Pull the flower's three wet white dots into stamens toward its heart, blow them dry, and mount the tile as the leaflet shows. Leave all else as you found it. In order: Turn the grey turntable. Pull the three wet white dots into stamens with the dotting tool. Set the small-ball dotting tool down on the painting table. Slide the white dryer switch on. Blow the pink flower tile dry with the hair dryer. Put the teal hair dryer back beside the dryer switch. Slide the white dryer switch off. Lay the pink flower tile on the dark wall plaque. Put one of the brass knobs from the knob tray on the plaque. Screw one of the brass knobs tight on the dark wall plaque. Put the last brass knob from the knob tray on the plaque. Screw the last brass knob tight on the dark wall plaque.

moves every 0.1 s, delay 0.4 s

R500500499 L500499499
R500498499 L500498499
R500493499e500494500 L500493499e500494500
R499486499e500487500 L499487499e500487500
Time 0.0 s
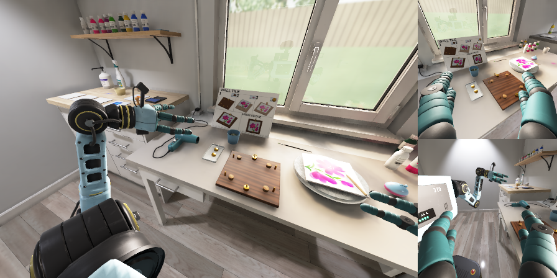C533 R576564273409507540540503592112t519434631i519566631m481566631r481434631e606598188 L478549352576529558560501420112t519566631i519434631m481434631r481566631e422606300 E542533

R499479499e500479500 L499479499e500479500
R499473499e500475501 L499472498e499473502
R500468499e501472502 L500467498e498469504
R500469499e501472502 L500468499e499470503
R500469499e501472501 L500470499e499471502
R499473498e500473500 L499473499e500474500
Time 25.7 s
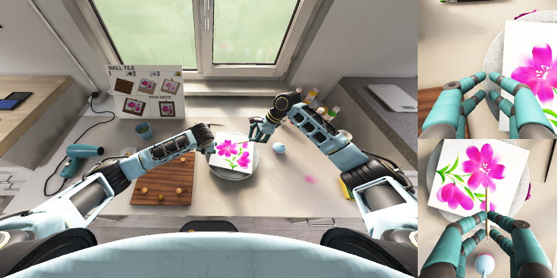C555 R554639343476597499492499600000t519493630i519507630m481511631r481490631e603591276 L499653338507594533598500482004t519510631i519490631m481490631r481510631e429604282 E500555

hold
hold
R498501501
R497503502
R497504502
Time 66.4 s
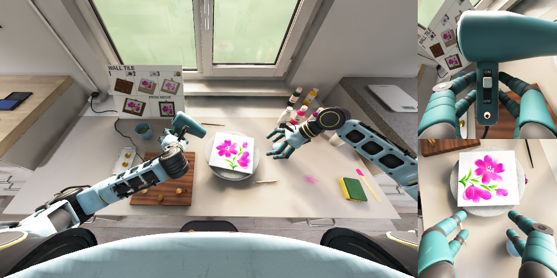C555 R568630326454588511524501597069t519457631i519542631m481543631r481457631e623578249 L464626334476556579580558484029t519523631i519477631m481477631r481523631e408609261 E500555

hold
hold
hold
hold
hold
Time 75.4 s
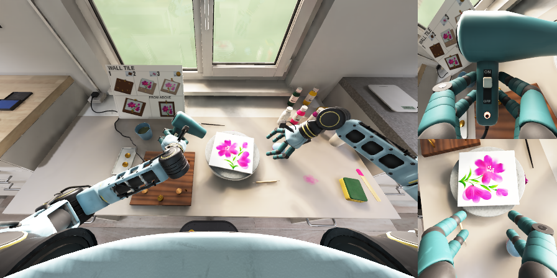C555 R568630326454588511524501597069t519457631i519542631m481543631r481457631e623578249 L464626334476556579580558484029t519523631i519477631m481477631r481523631e408609261 E500555

hold
hold
hold
hold
hold
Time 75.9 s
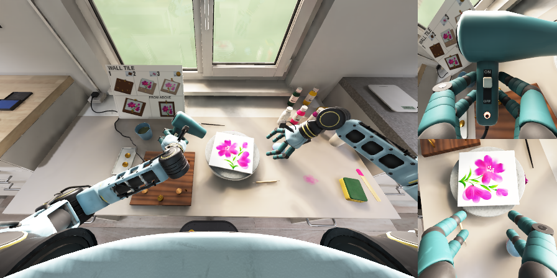C555 R568630326454588511524501597069t519457631i519542631m481543631r481457631e623578249 L464626334476556579580558484029t519523631i519477631m481477631r481523631e408609261 E500555

hold
hold
hold
hold
hold
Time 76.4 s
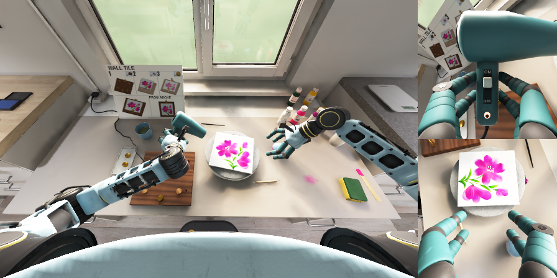C555 R568630326454588511524501597069t519457631i519542631m481543631r481457631e623578249 L464626334476556579580558484029t519523631i519477631m481477631r481523631e408609261 E500555

hold
hold
hold
hold
hold
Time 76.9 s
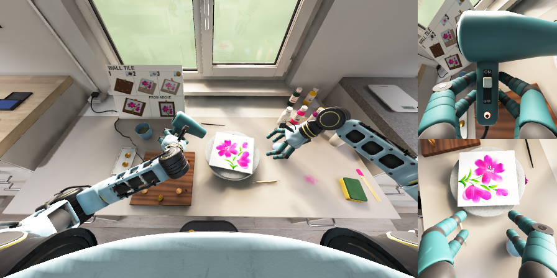C555 R568630326454588511524501597069t519457631i519542631m481543631r481457631e623578249 L464626334476556579580558484029t519523631i519477631m481477631r481523631e408609261 E500555

hold
hold
hold
hold
hold
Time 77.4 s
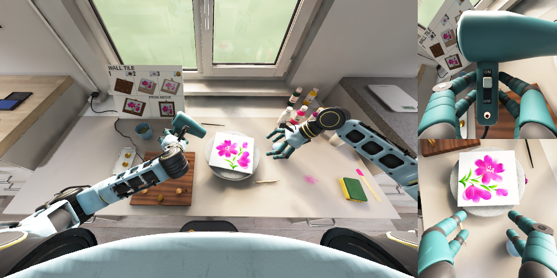C555 R568630326454588511524501597069t519457631i519542631m481543631r481457631e623578249 L464626334476556579580558484029t519523631i519477631m481477631r481523631e408609261 E500555

hold
Lt499479492i501533484m501534482r501467483
Li501533484m501534482r501467483
Li501533485m501534483r501467484
Lt500479493i501533485m501534483r501467484
